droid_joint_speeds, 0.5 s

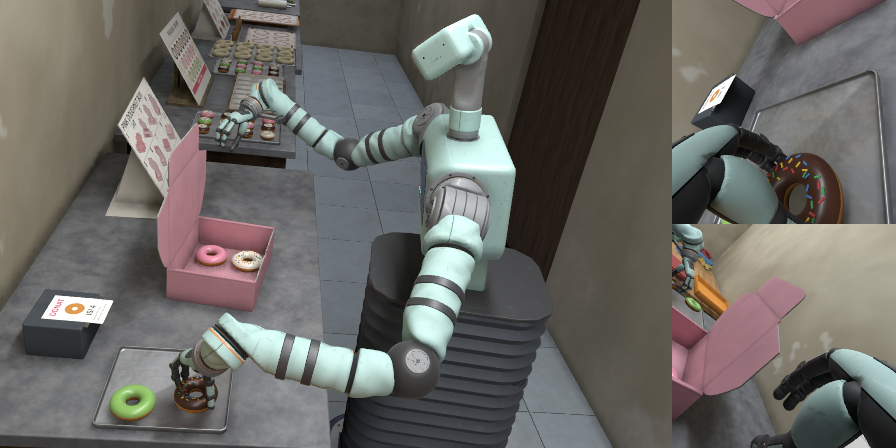R joints 47 36 15 71 118 -106 -23, 597 -291 1016, 23 44 -87, 40 77 50, 35, tips 13 16 104, 18 63 105, 4 63 105. L joints 14 59 1 88 103 -77 -17, 474 443 846, 0 0 -100, -80 60 0, 66, tips 13 3 105, 18 -75 105, 3 -76 105. Torso joints 248. Base. Camera 255 1302 1676, 1 -88 -47, -99 -8 13

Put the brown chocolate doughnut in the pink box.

[0.00, 0.00, 0.00, 0.00, 0.00, 0.00, 0.00, 0.57, 0.000, 0.000, 0.000, 0.000, 0.000, 0.000, 0.000, 0.000, 0.000, 0.32, -0.07, -0.37, 0.36, -0.21, -0.05, 0.48, 0.39, 0.000, -0.003, 0.000, 0.001, 0.002, -0.001, 0.000, 0.002, 0.001, 0.000, 0.000, 0.000, 0.000]
